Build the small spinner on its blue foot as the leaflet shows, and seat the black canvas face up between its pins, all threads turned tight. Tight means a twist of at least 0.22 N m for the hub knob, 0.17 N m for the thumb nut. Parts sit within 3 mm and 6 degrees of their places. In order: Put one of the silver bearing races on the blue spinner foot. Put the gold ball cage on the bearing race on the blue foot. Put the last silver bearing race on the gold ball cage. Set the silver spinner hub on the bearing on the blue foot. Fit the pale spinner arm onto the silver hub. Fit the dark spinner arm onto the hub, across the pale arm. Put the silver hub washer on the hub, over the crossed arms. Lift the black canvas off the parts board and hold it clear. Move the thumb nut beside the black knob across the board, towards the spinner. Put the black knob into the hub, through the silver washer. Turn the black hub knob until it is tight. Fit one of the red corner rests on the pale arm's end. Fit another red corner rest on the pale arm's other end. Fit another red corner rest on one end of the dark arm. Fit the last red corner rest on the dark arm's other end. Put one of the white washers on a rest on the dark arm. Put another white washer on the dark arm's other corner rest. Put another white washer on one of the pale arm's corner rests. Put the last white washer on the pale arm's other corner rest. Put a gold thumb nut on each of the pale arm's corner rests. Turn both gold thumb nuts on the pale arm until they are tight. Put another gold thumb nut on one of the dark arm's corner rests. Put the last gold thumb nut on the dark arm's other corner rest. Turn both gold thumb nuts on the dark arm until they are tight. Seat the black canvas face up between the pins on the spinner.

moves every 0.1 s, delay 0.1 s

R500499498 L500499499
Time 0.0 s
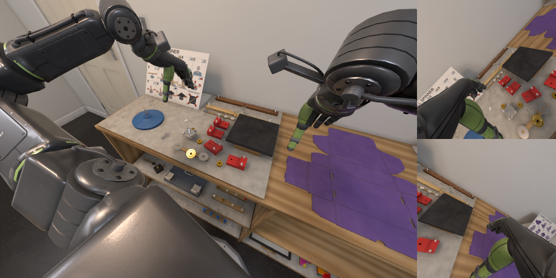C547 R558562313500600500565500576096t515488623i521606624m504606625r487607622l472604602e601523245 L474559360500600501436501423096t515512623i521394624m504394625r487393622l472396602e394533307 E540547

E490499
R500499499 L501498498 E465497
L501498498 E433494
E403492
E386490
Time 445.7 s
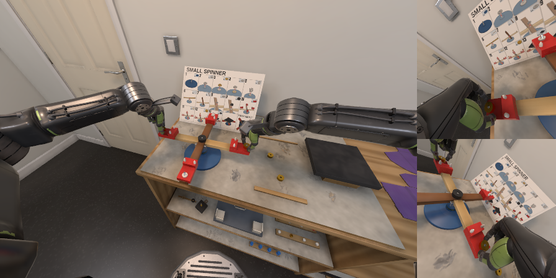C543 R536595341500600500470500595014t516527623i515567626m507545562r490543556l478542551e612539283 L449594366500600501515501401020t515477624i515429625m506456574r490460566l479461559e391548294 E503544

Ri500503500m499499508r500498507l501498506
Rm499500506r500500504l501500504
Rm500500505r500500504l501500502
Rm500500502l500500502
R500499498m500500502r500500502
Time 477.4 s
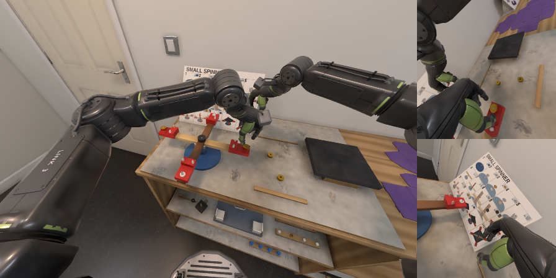C544 R549583376500600500467500594033t515523625i524571625m506571625r490540566l478539560e601536291 L536584336500600500415500447021t515478624i515428626m506457574r490460566l479461560e438548315 E503544

R498499499 L551531479500504500500e547513498
Re499498500 L548536480501504499500e544505495
L542539483501503499500e539508493
L535541485e534523491
L526535489500501499500e528527491
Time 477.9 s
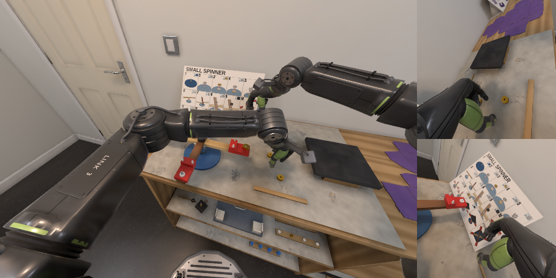C544 R549583376500600500467500594033t515523625i524571625m506571625r490540566l478539560e601535291 L563603326499600500412499453021t515478624i515428626m506457574r490460566l479461560e463553313 E503544

L517528493
L507516497
hold
L499499499
hold
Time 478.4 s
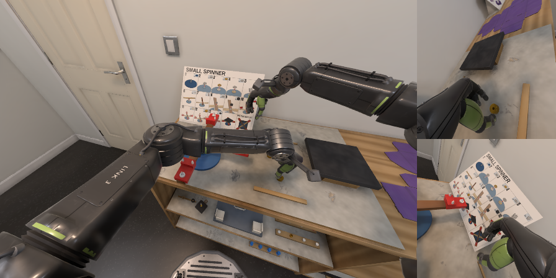C544 R548584376500600500467500594033t515523625i524571625m506571625r490540566l478539560e601536291 L569614323499600500411499454021t515478624i515428626m506457574r490460566l479461560e471563310 E503544

hold
hold
L498499499
R498498499 L497498500
hold
hold
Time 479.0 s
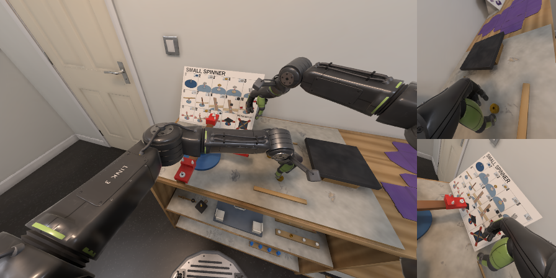C544 R548584376500600500467500594033t515523625i524571625m506571625r490540566l478539560e601536291 L569614324500600500411500454021t515478624i515428626m506457574r490460566l479461560e471563310 E503544

hold
L499506499
L499513499
L499515499
L499511500
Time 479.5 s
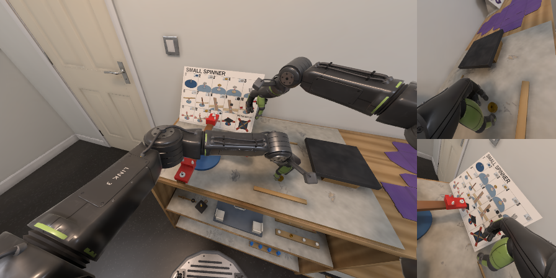C544 R548584376500600500467500594033t515523625i524571625m506571625r490540566l478539560e601536291 L569618324499600500411499453021t515478624i515428626m506457574r490460566l479461560e471565310 E503544

L499508499
L499505499
L499502499e502505499
Le501505499
R499499499 Li501499500
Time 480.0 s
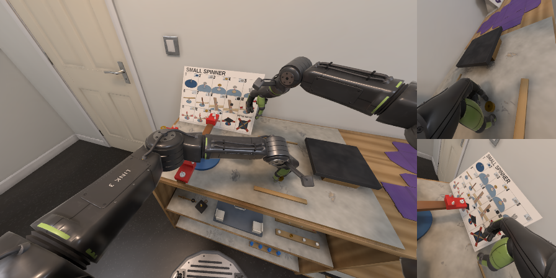C543 R548583376500600500467500594033t515523625i524571625m506571625r490540566l478539560e601535292 L569621324500600500411500454020t515478624i515429625m506457574r490460566l479461560e471567310 E503544

hold
Lt500496500i501505500
Li500504500
Lt500495500i500505500
Lt499496500i500506500
Lt499496500
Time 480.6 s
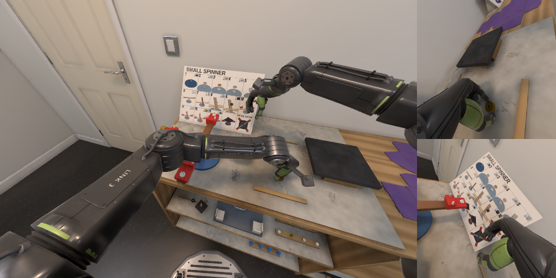C544 R548583376500600500467500594033t515523625i524571625m506571625r490540566l478539560e601536291 L569621324500600500412500453016t516474624i515430626m506457574r490460566l479461560e471568309 E503544

Lt500496500i501507500
Lt500496500i501509499
Lt500496500i501509499
Lt500496500i501510499
Lt500499499i501507498
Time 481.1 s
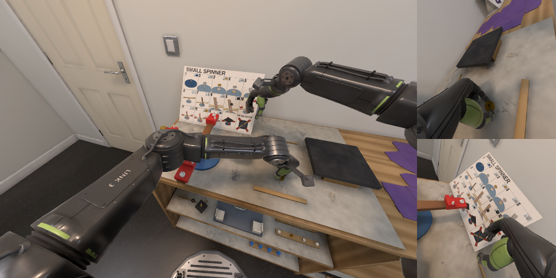C544 R548583376500600500467500594033t515523625i524571625m506571625r490540566l478539560e601536291 L570620324501600501411501454009t515469625i515433626m506457574r490460566l479461560e471568309 E503544

Lt501494498i502512497m500500498r500500499l500500499
Lt501488496i503517495m500500497r500500497l501500497
Lt502486496i503517495m500500497
L497498499t501486496m500500497r500500497l501499497
L498493498t501487496m500500497r500500497l501500498
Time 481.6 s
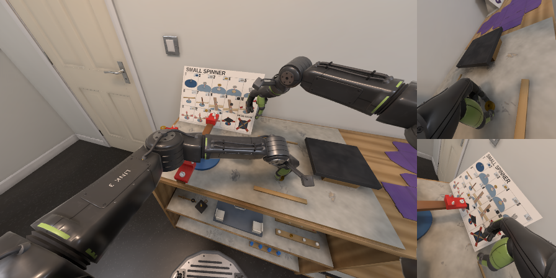C544 R548583376500600500467500594033t515523625i524571625m506571625r490540566l478539560e600536291 L569621324500600500411500453007t515468624i515435626m506457571r490460563l479461557e471568309 E503544

L499484499m500500497l500500498
L499477499t501486496m500500497r500500497l500500498
L499478499
L499483499m500500497r500499497l500499498
L499490498
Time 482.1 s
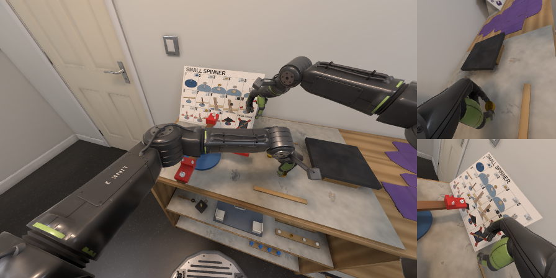C544 R548583376500600500467500594033t515523625i524571625m506571625r490540566l478539560e601536291 L569612324500600500411500454008t515469624i516436626m506456567r490460559l478460554e471564310 E503544

Lm500500497r500499498l500499498
hold
hold
Rt500499500i500502501m500499500 Lt502486496m500499499r500499499l500499499
Rt500492501i499511502m499492496
Rt500479502i496522502m499476477
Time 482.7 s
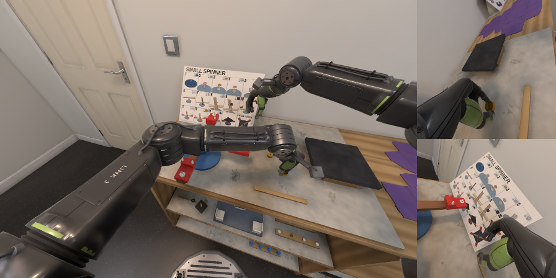C544 R548583376500600500467500594033t515523625i524571625m506571625r490540566l478539560e601536291 L569611324499600500411500454008t515469624i516436626m506456563r490459557l478459551e471563310 E503544

Rt500471500i496529499m500476462 Li502515495r500498499
Rt500474497i493523496m501485461
Rm501495476
Rt500493498i496504498m500498490
Rm500499494
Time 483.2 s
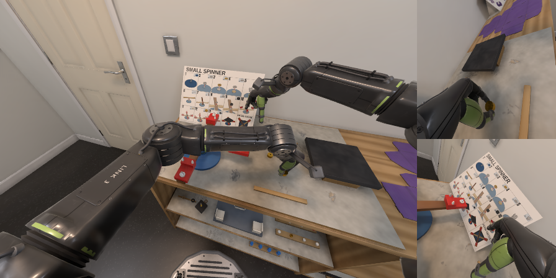C544 R548583376500600500467500594067t515490624i517602625m506544581r490540566l478539560e601536291 L569611324499600500411500454008t516469624i516436626m506455563r490457556l478458551e471563310 E503544

hold
hold
R506499491t500511501i500489500 L484489496500498500500
R513500482500501500500 L468478493500496500500
R519502475500502500500t500514501i500489500 L454470492500494500500
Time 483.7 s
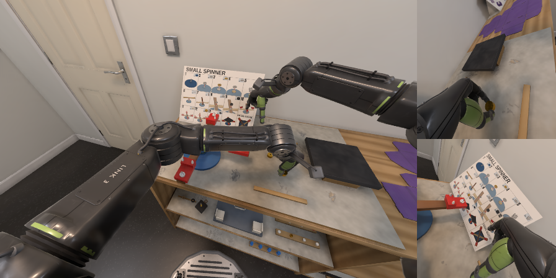C544 R549584375500600500467500594066t515491624i515600626m506543575r490540566l478539560e602536290 L567609323499600500412499453008t516469624i516436626m506455563r490457556l478458551e469562311 E503544

R521505472500503500500t500512500i500489500 L446467492500493500500e453480510
R522511472500503500500t500512500i500487500 L441466494500492500500
R521516474500503500500t500512500i500489500 L440469496500491501500
R519522477500504499500t500511500i500489500 L439471498499490501500
R517526480499504499500t500510500i500495500 L439472501499490500500
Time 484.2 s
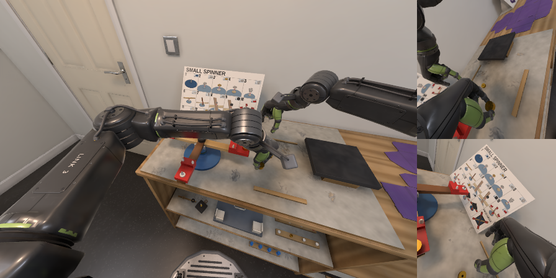C543 R561589361499600501472499596035t515511624i515579625m506543575r490540566l478539560e615539278 L539593320500600501420501441008t516469624i516436626m506455563r490457556l478458551e443553316 E503544

R513530483499503500500t500503500i500498500 L437475505500491501500e445487490
R510532486500503500500t500504499i500493499m500500499r500500499 L437479508500492501500e446489485
R508533488500503500500t500503500i500498500r500500501 L440485513499493501500e446493481
R507531490500502500500t500507499i500492499r500500499l500500499 L445492517499494501500
R504523494t500501500i500501500m500501501r500500501l501500500 L459498519500496500500
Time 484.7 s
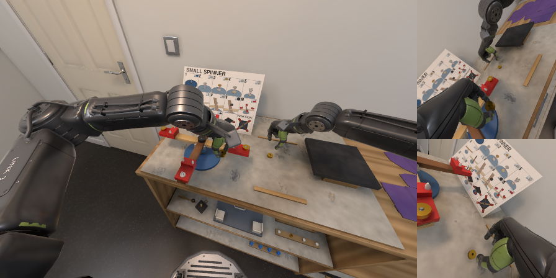C543 R569606353500600500478500598021t515521624i515570625m506543574r490540566l478539560e622546270 L506582324500600501430500428008t516469624i516436626m506455563r490457556l478458551e413548309 E503544

R502518496 L473504518
R501509498 L487504511
L496501503500500501500
hold
hold
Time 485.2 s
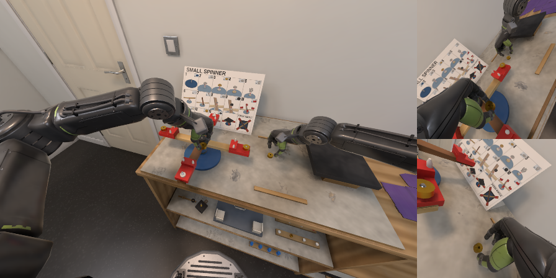C544 R570614351500600500479500598020t515522624i516571625m506544575r490540567l479539560e623549269 L494583331500600500433500426008t516469624i516436626m506455563r490457556l478458551e403550303 E503544

hold
R499499499
R499503499
R500510500
R500514500
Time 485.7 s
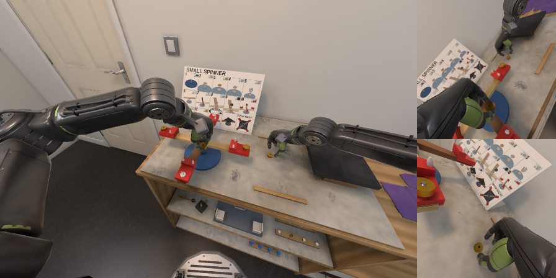C543 R570616351500600500479500598021t515522624i516571625m506544575r490540567l479539560e623550269 L494583331499600500433500426008t516469624i516436626m506455563r490457556l478458551e403550304 E503544

R500514500
R499511499e497501505
R499507499500501500500
R499503500
hold
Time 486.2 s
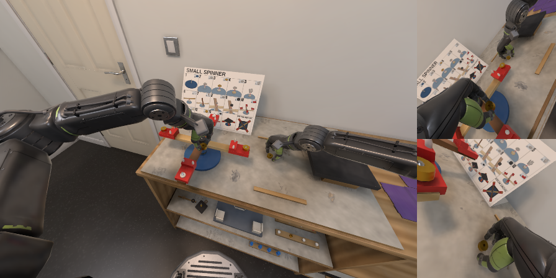C543 R570623351500600500480500598021t515522624i516571625m506544575r490540567l479539560e622552271 L494583331499600500433500426008t516469624i516436626m506455563r490457556l478458551e403550304 E503544

hold
Ri499501500
hold
Rt500504500i499496500
Ri500496500
Rt500504500i500496500
Rt500503500i500495500
Rt500503500
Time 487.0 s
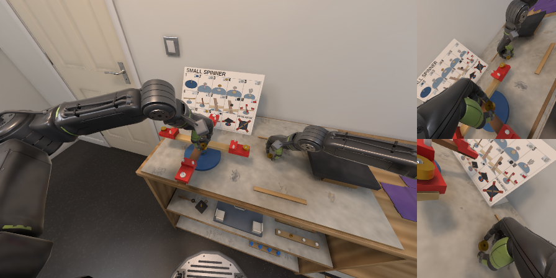C543 R570623351500600500480500598015t515526624i515568625m506544575r490540567l479539560e622552271 L494583331499600500433500426008t516469624i516436626m506455563r490457556l478458551e403550304 E503544

Rt500503500i500495500
Rt500503500i501495500
Rt500499500i500498499
Rt500505499i501493498m500500499r500500498l500500499
Rt501511497i501489497m500500497r500500497l500500497
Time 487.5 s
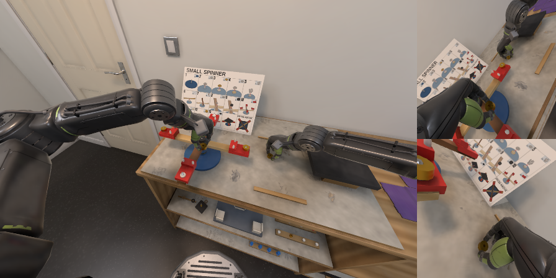C543 R570623351500600500480500598012t515527624i515565625m506544575r490540566l479539560e622552271 L494583331499600500433500426008t516469624i516436626m506455563r490457556l478458551e403550304 E503544

Rt501515496i502487496
Rm500500497r500500497l501500497
R499497499t501514496i502487496m500500497r500500497l501501497
R499493499m500500497r500500497
R500486499m500500497r500500497l500500498
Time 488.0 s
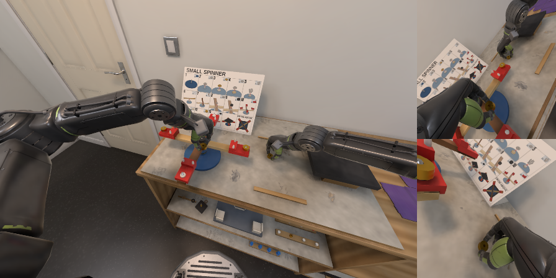C544 R570622351500600500480500598009t515529624i516563625m506544570r490540562l479540555e622552271 L494583331499600500433500426008t516469624i516436626m506455563r490457556l478458551e403550304 E503544

R500479499m500500497r500500497l500500498
R499477499
R499480499m500500497r500501498l500501498 Lt501485495i502514496
R499487499
R499494499m500500497r500501498l500501499
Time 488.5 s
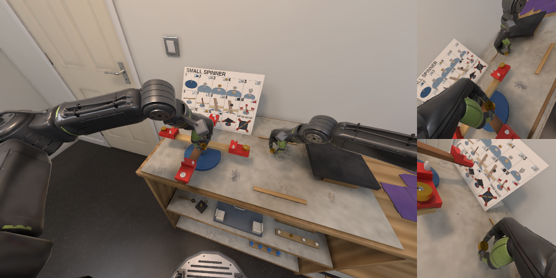C543 R571613351500600500480500598009t516529624i516563625m506544566r490540558l479540552e623549269 L494583331499600500433500426008t516469624i516436626m506455563r490457556l478458551e403550304 E503544

hold
hold
R496487499500490500500m500501499r499501499l500501499 L502497516500496500500
R492476499500479500500 L505494534500492499500
R490471500500471500500 L508493547500487499500
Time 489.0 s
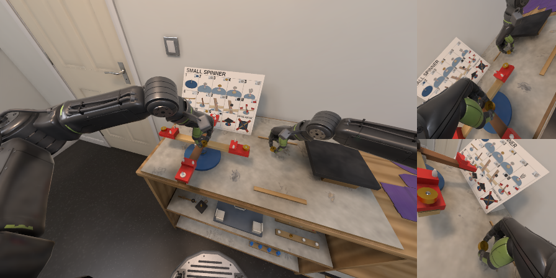C543 R570609351500600500469500595009t516529624i515563625m506545563r490542556l478541551e623548269 L495583336500600500436500423008t516468624i515436626m506455563r490457556l478458551e404550304 E503544

R488471500500466500500 L509494555501483500500
R487471500500464500500 L510495558501480500500
R486472499500463500500 L510496559501478499500
R484473498501463500500e486496521 L509498559501478499500e541493511
R483474498500464500500e482494524 L509501558502479499500e545494509
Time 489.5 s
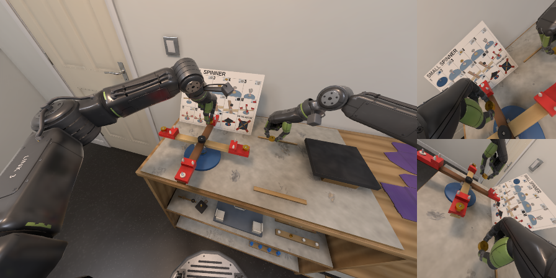C544 R563594352500600500419500558010t516529624i515563625m506545563r490542556l478542551e620546273 L500580367501600499466500406008t516468624i515436626m506455563r490457556l478458551e420549311 E503544

R481473498500465500500 L508503556502482500500e548498507
R478476499500468500500 L508506551502486500500e552501506
R477487499500477500500 L506508540502491500500e545503503
R479497499500487500500 L504509528
R487500498500494500500 L501505513501499499500
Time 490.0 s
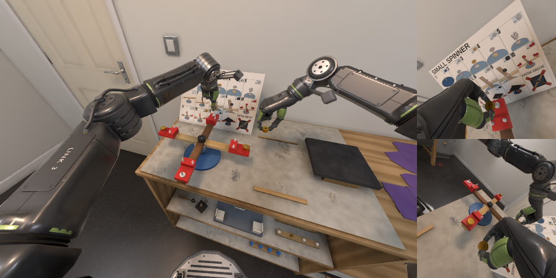C544 R552584351500600500400500508010t516529624i515563625m506545563r490542556l478542551e609542285 L504583393501600500491500400008t516468624i515436626m506455563r490457556l478458551e445546315 E503544

L500500502
hold
L499499499501500500500
L499500499
L500505498501500501500
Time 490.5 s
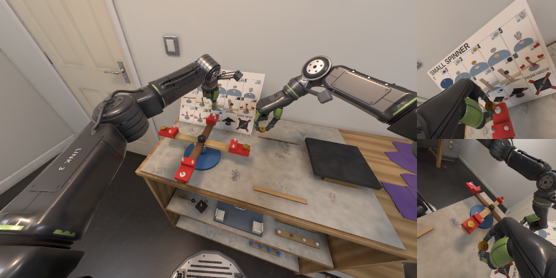C544 R550583351500600500400500504010t516529624i515563625m506545563r490542556l478542551e607543288 L505584396501600501491501400008t516468624i515436626m506455563r490457556l478458551e449547315 E503544

L501509498502500502500
L500510498
L500508498
L499505498
L499502498
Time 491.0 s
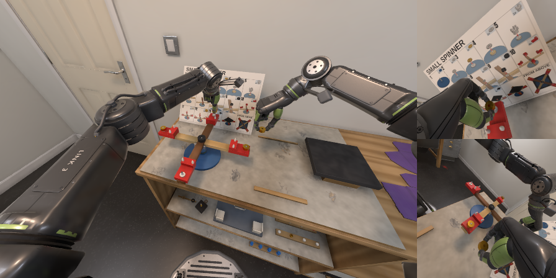C544 R550584351500600500400500505010t516529624i515563625m506545563r490542556l478542551e607543287 L505589396499600503491503400008t516468624i515436626m506455563r490457556l478458551e449550315 E503544

L498502498
L498502498
hold
hold
hold
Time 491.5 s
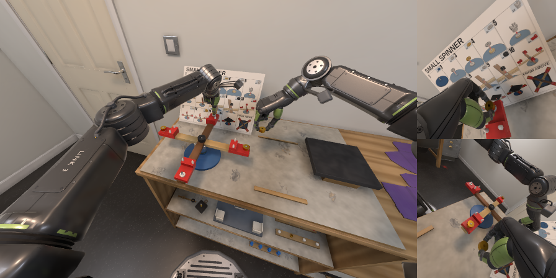C544 R550584351500600500400500505010t516529624i515563625m506545563r490542556l478542551e607543287 L505591395499600503491503400008t516468624i515436626m506455563r490457556l478458551e449551315 E503544

hold
hold
L499498498
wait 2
L499499498
hold
Lt501483494i502517494
L498501498t502477491i504523491
L499503499499500500500t502476491i504524491
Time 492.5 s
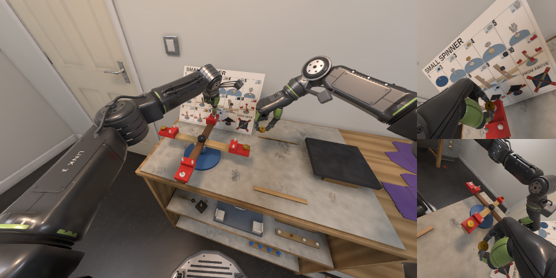C544 R551584351500600500400500505010t516529624i515563625m506545563r490542556l478542551e607543287 L505591395500600503491503400008t516468624i515436626m507455563r490457556l478458551e448551315 E503544

L499503499
L498501499500499500500
L490500501501496500500
L481499503500491500500
R498499499 L471498504500487500500
